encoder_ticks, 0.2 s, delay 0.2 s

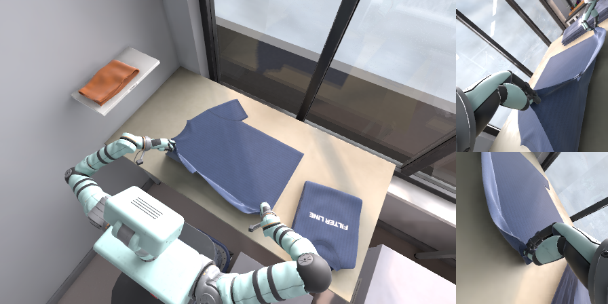R joints -48 144 25 129 20 -21 112, 404 -249 60, -3 -2 -100, 88 47 -4, 0, tips 16 37 102, 18 49 105, 8 47 105. L joints 10 72 11 133 100 -63 18, 428 254 198, 26 -23 -94, -70 63 -35, 0, tips 11 -47 99, 17 -34 100, 0 -46 105. Torso joints 211. Base. Camera 138 -255 1151, 38 25 -89, 50 -87 -3
1507,3682,2331,3512,2273,1806,3319,0,16,37,102,18,49,105,8,47,105,2166,2862,2173,3556,3183,1334,2250,0,11,-47,99,17,-34,100,0,-46,105,211,0,0,2048

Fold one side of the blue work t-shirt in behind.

1514,3682,2327,3515,2277,1805,3318,0,18,67,83,16,24,92,5,34,98,2164,2867,2176,3559,3184,1332,2253,0,18,-68,82,16,-22,91,4,-34,98,211,56,-3,2048
